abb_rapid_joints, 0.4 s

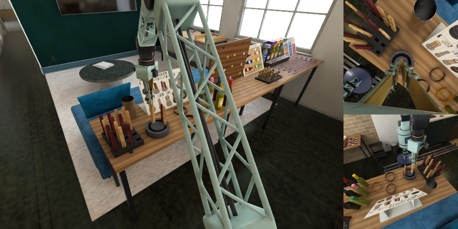R joints 18 45 82 0 54 -49, 879 -270 242, -1 1 -100, 51 -86 -1, 8. Torso joints 152. Base. Camera 51 159 810, 65 -47 -59, -59 -81 0
MoveAbsJ [17.7,44.7,81.8,0.3,54.0,-48.8], vmax, fine, tool0;
g_MoveTo 8.4;
Set_torso [151.6];
Set_base [0.0,0.0,0.0];

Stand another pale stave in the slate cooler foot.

MoveAbsJ [20.3,47.2,77.4,0.1,55.4,-57.7], vmax, fine, tool0;
g_MoveTo 0.0;
Set_base [-0.1,0.2,0.0];
